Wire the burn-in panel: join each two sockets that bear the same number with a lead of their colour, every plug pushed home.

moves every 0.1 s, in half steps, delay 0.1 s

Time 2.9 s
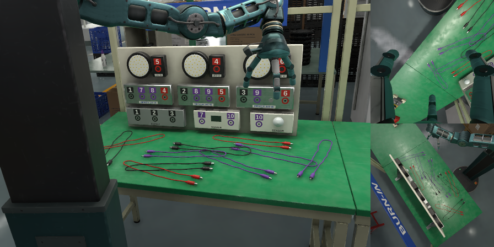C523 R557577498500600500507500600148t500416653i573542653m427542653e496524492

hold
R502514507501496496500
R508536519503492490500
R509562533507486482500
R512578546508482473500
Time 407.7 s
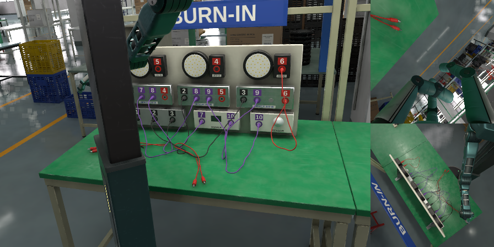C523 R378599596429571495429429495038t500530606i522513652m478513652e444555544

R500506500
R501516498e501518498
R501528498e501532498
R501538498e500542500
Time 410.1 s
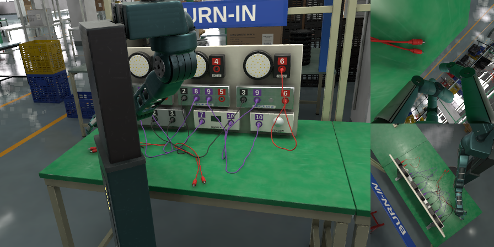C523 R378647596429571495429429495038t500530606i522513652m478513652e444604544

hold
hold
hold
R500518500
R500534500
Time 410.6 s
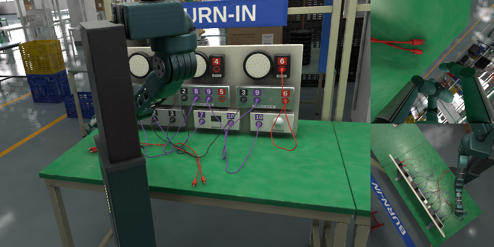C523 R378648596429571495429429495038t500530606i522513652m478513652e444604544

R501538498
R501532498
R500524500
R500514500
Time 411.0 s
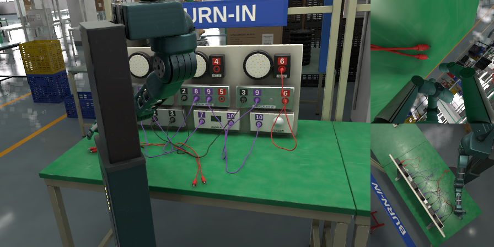C523 R378655595429571495429429495038t500530606i522513652m478513652e445605544

R500506500
hold
hold
hold
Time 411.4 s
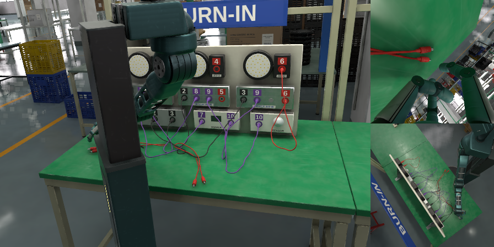C523 R378656595429571495429429495038t500530606i522513652m478513652e445605543

hold
R502506501
R503516503
R506524502500498500500
R506526502
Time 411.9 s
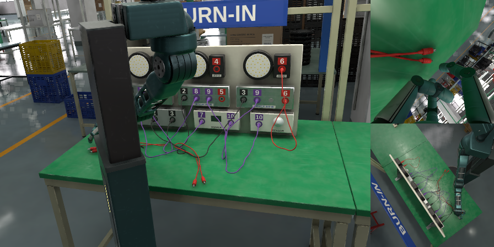C523 R379659596429571495429429495038t500530606i522513652m478513652e445605544

R506528502500498500500
R503530500
R500528500
R498526499
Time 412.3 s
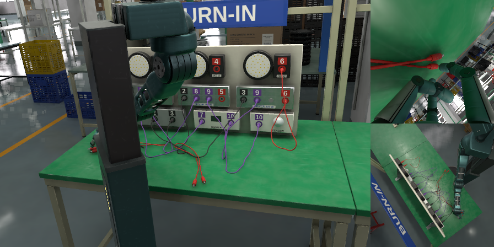C523 R380665596429571494430429494038t500530606i522513652m478513652e445605544

R501518496
R502510491
R502504491
R501502493i500500501
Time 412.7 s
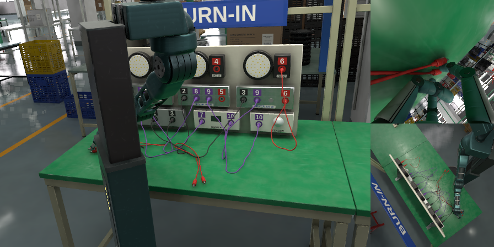C523 R380668595429571494430429494038t500530606i522513652m478513652e445605544

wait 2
Ri499500501
Ri499500500
hold
Ri500500498
Ri492495499m509495501
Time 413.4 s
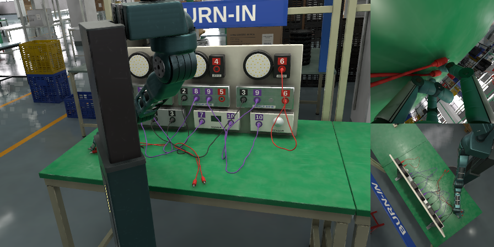C523 R380668594430571494430429494037t500530606i521512653m478513652e446606543

Ri480488491m520489491
Ri478487487m522487487
Ri479488485m522487485
Ri479488485m521488485
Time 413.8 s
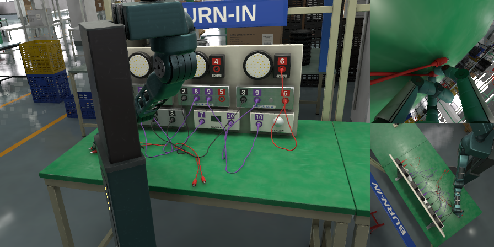C523 R380668594429571494430429494022t500530606i511506649m488507649e446606543

Ri480488485m521488485
Ri480488484
hold
hold
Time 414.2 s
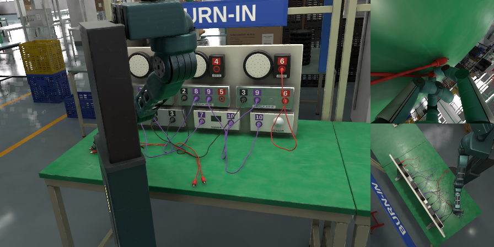C523 R380668594429571494430429494021t500530606i511506648m488507649e446606543

hold
R500488500
R500472500
R500450500
R500438500
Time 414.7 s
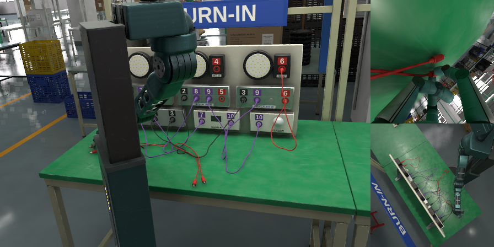C523 R380664594430571494429429494021t500530606i511506648m488507649e446606543

R500456500
R500482500
hold
hold
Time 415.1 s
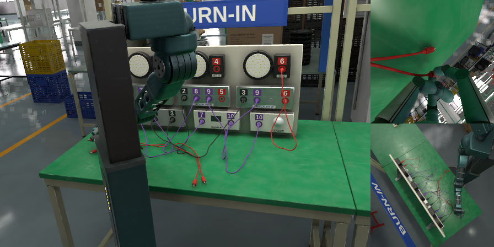C523 R380657594430571494429429494021t500530606i511506648m488507649e446607543

hold
R500494500
R498484499e500486500
R498472499e500470500
R500462500e500460500
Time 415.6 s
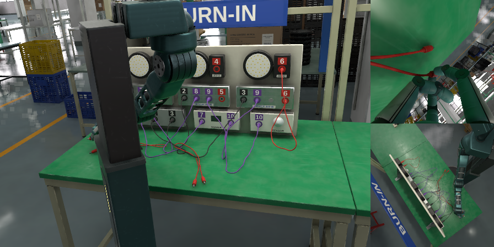C523 R380653594429571494430429494021t500530606i511506648m488507649e446604543

R501454498e500458500
R500444500e500456500
R500450500e500456500
R500456500e500458500
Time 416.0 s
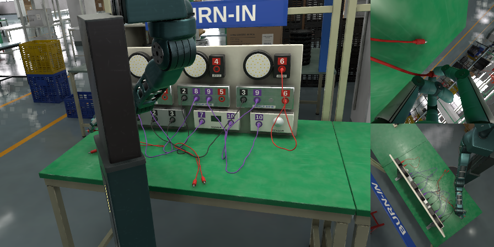C523 R380644594429571494430429494021t500530606i511506648m488507649e446597543

R500460500e500460500
R500460500e500460500
R500460500e500460500
R501460498e500460500
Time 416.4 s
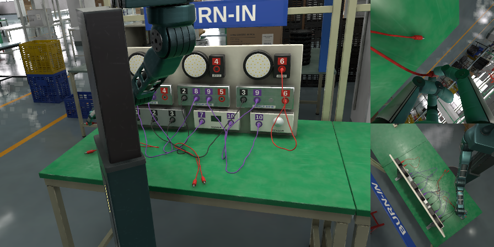C523 R380634594430571494430429494021t500530606i511506648m488507649e446586543

R501460498e500460500
R500460500e500458500
R500460500e500458500
R500458500e500458500
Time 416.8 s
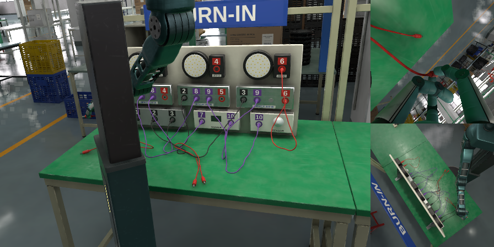C523 R380627594430571494430429494021t500530606i511506648m488507649e446579543

R500460500e500458500
R500458500e500458500
R500458500e500458500
R500458500e500458500
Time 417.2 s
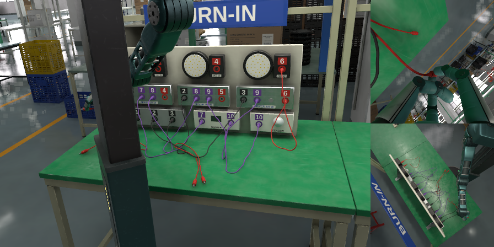C523 R380617594430571494430429494021t500530606i511506648m488507649e446568543

R500458500e500458500
R500462500e500460500
R500470500e501462498
R501482498e501472498
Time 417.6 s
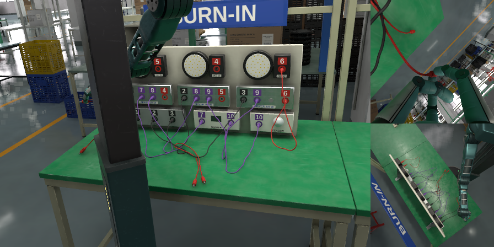C523 R380609594429571494430429494021t500530606i511506648m488507649e446562543

hold
hold
hold
hold
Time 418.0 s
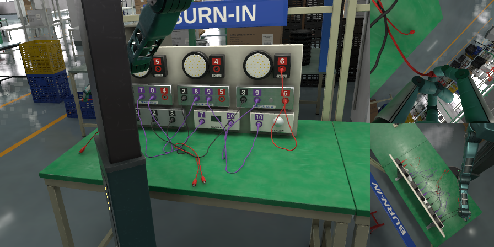C523 R380608594430571494430429494021t500530606i511506648m488507649e446558543

hold
R509500505496512499500
R521504506492528501500
R541506507490544502500
R559502503491554505500
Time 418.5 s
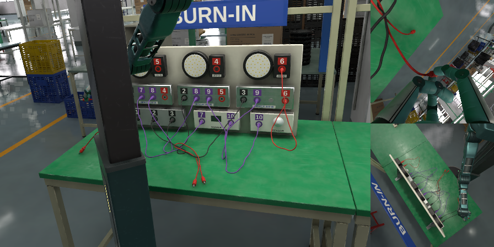C523 R383609595429570501430429507021t500530606i511506648m488507649e449562540

R576496502495556506500
R587494498502556507500
R592490497506558505500
R593488495509558505500
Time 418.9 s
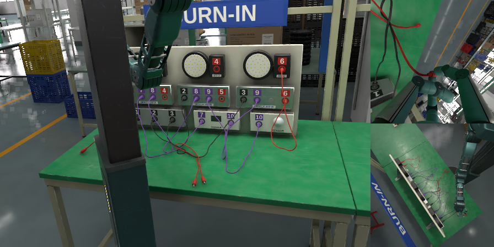C523 R399608596432567529442427535021t500530606i511506648m488507649e461576529

R595486497509558505500
R595488497510558503500
R595488499510558500500
R592488500510558500500
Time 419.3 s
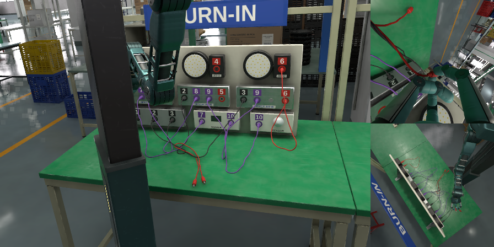C523 R418606597447563556460423549021t500530606i511506648m488507649e468582519

R590490503508558499500
R587494506507558498500
R580508513503558497500
R571522521495558496500
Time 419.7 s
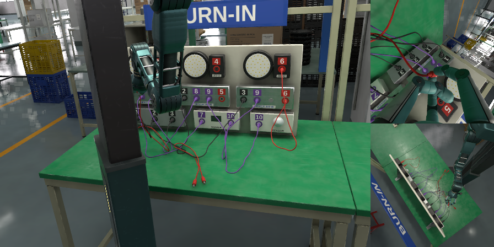C523 R440604598481559578485419557021t500530606i511506648m488507649e474586510

R559542532488556498500
R549554544483554502500
R540554553482546503500
R533542557485534506500
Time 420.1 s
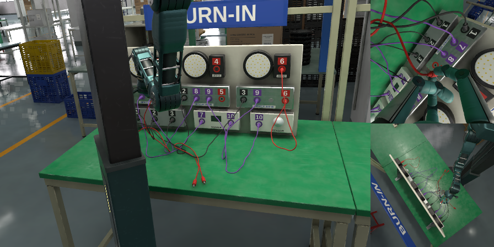C523 R453613605512566574510425566021t500530606i511506648m488507649e472583519

R526526554492520504500
R517512547496508502500
R511502532
R506498518
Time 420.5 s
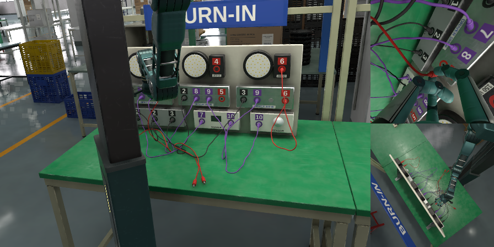C523 R458619616520571568520429568021t500530606i511506648m488507649e471578528

R502498507500500500500
hold
hold
hold
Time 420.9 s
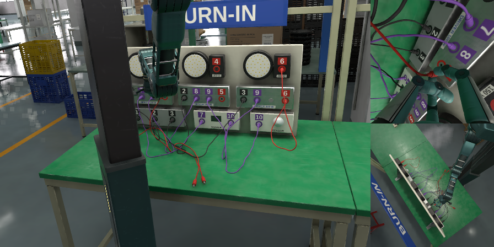C523 R459618618520571568520429568021t500530606i511506648m488507649e471578529

R500500500
hold
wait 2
R498506506497500500500
R498514512496500502500
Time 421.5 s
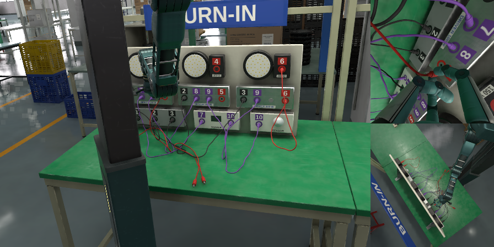C523 R459619618520571568520430568021t500530606i511506648m488507649e471578530

R497518513496500502500
R498520512496498502500
R497514510
R498508506497500500500
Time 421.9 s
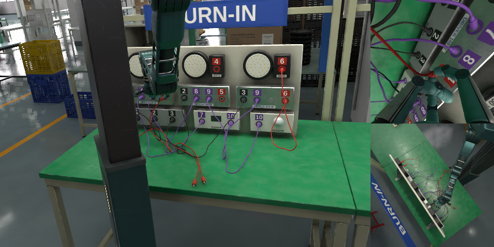C523 R458622620519573566521432570021t500530606i511506648m488507649e470576532

R499502504
R502500504
R502500507
R502500507
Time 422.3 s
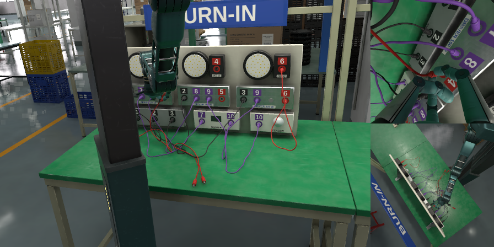C523 R458623622519574565521433571021t500530606i511506648m488507649e470575534

R502500507
R502500507
R502498507
R502498507
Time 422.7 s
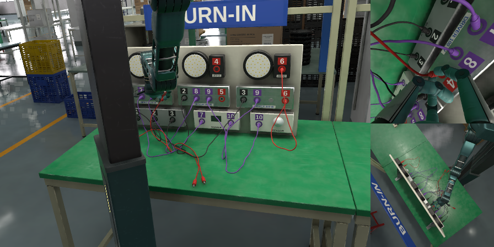C523 R459623623519574565521432571021t500530606i511506648m488507649e470574535

R502500507
hold
R502500504
hold
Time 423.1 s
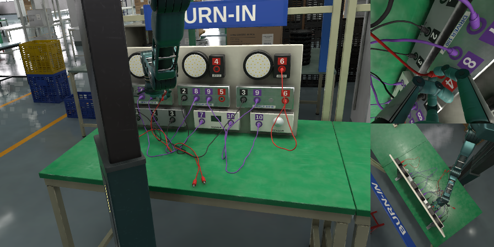C523 R459623624519574565521433571021t500530606i511506648m488507649e470573536

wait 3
R502500507
R502500510
R503498512
R504498514
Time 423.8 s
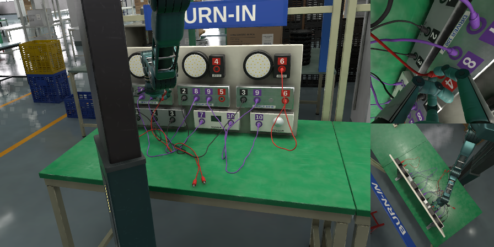C523 R459623624519574565521433571021t500530606i511506648m488507649e470573537

R504500514
R504500514
R502500510
R502500504
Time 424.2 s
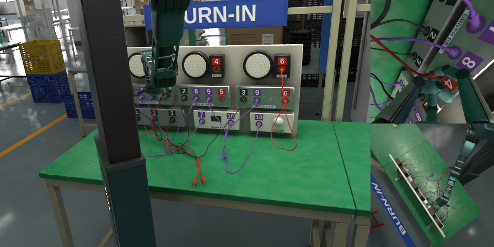C523 R459623625519574564521433571021t500530606i511506648m488507649e470572538

R502500501
R500500500
hold
hold
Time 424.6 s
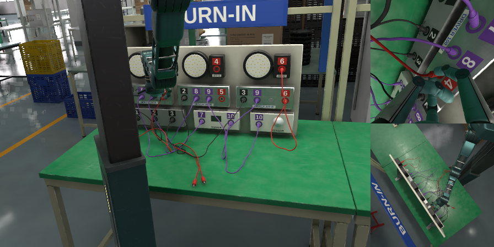C523 R459623625519574565521433571021t500530606i511506648m488507649e470573537

R501500498i511506498m489506498
hold
Ri511506498m489506498
Ri511506502m490506502
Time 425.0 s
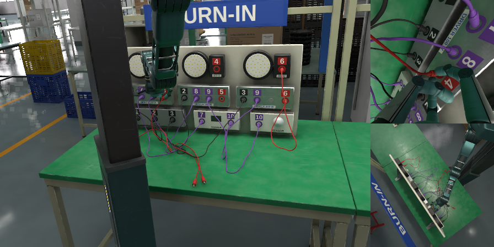C523 R459623625519574565521432571032t500530606i518510646m481511647e470573537

R498500499i504503505m497502504
Ri500500505m500500505
Ri498499504m503498503
Ri498499502m503498502
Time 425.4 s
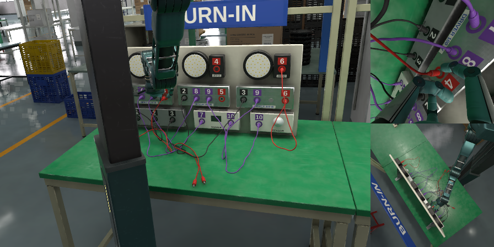C523 R459623625519574565521433571041t500530606i524514651m475514651e470573537

hold
Ri499499501
hold
hold
R499502492502500501500
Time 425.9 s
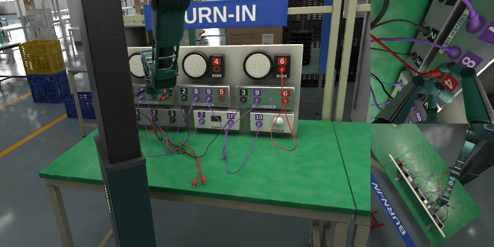C523 R459623625519574565521433571038t500530606i522513653m478513652e470573537

R495504483503500500500
R493504479504500498500
R495504478504500498500
R493504479504500498500
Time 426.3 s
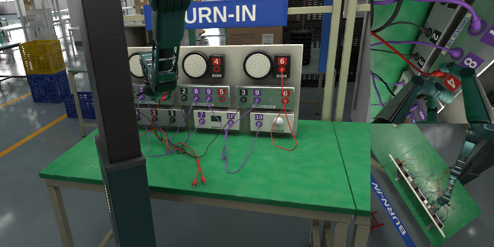C523 R458624621519572567520431569038t500530606i522513653m478513652e470576532

R495506481
R496504489503500500500
hold
hold
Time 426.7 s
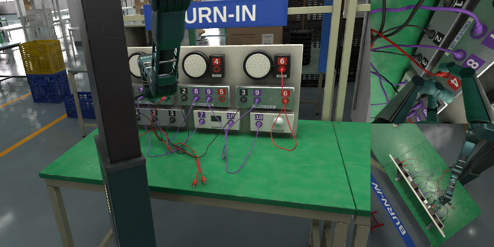C523 R457625619520571568520429568038t500530606i522513653m478513652e470578529

hold
Ri487492499m514492498
Ri479488490m521488490
Ri478487488m521488488
Ri481489486m518489487
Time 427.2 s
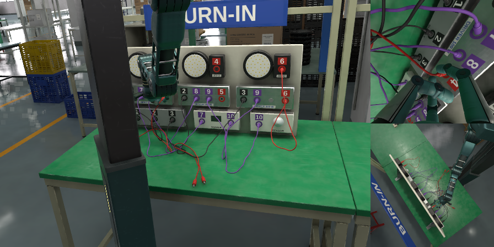C523 R457625619520571568520429568016t500530606i509505648m492505648e470578529

hold
hold
Ri481489485
hold
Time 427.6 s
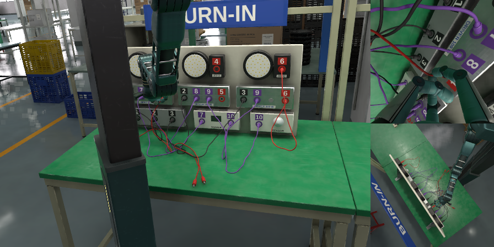C523 R457625619520571568520429568014t500530606i507504647m493504647e470578529

hold
R500498500i481489485
R502496504
R504496511
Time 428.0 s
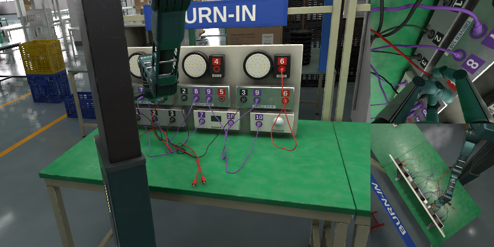C523 R457625619519571568520429568013t500530606i506504647m494504646e470577530

R508498519
R510500526m518489487
R512498530m519489485
R512498536
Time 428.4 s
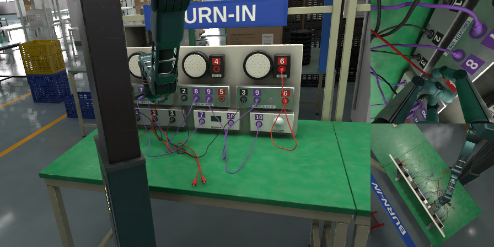C523 R457625620519571567520430569013t500530606i506503646m494504646e470576531

R511500532m518489486
R509496533
hold
R509498533
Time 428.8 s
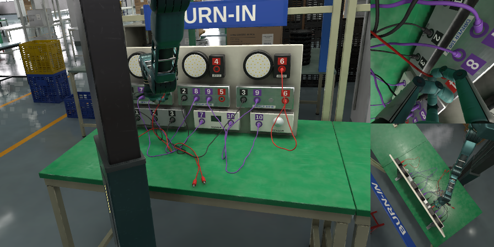C523 R458625621519572567520430569013t500530606i506503645m494503645e470575533

R509498530
R507496521
R502496510
R500496500
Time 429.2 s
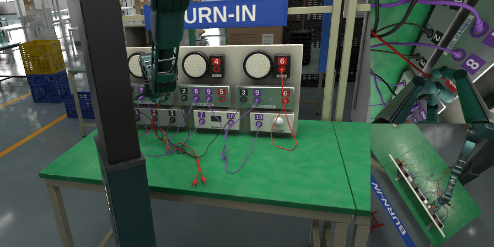C523 R458625621519571567520430569013t500530606i506503645m494503645e470576533

R498496493
R499496492
hold
hold
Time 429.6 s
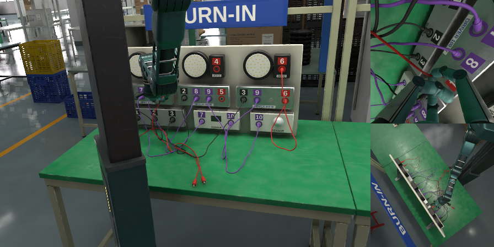C523 R458624621520571568520429568013t500530606i506503646m494504646e470577530

hold
Ri512507506m488507506
Ri518510507m484509507
Ri521512508m485509506
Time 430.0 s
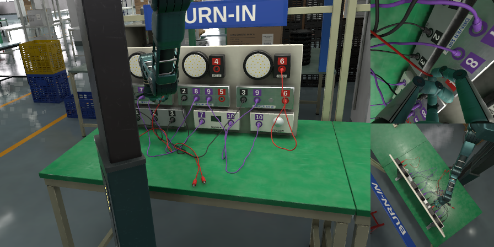C523 R458624620519571568520429568019t500530606i510506649m490506648e470577530

Ri515509503
Ri504502500
Ri498499499
Ri496498499
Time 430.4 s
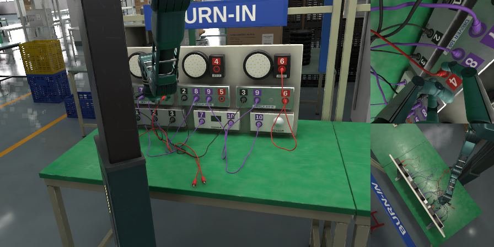C523 R458624620520571568520429568040t500530606i527515654m479512653e470577530

hold
hold
R494480482i499499500
R488462460
